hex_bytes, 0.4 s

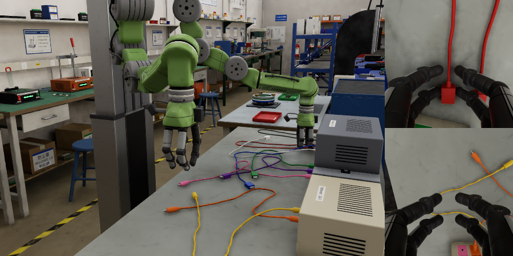R -28 296 817, 0 100 0, 41 0 91, 18, tips 18 -17 147, 18 17 147, -18 17 147, -18 -17 147. L 473 472 1476, 1 100 0, 13 0 99, 15, tips 18 15 147, 18 -16 146, -18 -18 147, -18 17 147. Base. Camera 487, 0 25 97, 100 2 0

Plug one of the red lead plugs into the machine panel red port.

800800800800800800DBC800800800800800800800800800800800800800800800800800800FE58007B47FF80085B801800800800800800800800800800
